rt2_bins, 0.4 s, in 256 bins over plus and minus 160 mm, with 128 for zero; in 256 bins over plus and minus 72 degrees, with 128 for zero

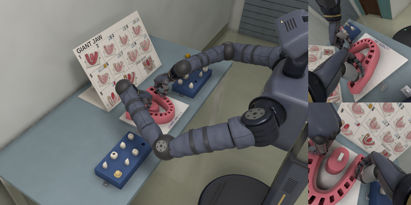R 583 -1 73, 0 0 -100, 100 -9 0, 8, tips 16 31 125, 16 63 125, 6 45 63, -10 43 56, -22 42 51. L 580 148 72, 0 0 -100, 16 99 0, 8, tips 15 -31 124, 16 -62 125, 7 -45 63, -10 -41 56, -22 -42 51. Base. Camera 15 943 1020, 40 -62 -68, -84 -55 1

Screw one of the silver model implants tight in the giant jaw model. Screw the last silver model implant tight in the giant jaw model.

0 128 128 127 127 128 206 221 128 125 128 128 129 128 128 128 130 128 126 130 127 128 129 128 128 128 128 128 206 228 128 129 128 128 128 128 128 128 130 128 128 130 128 129 129 128 128 128
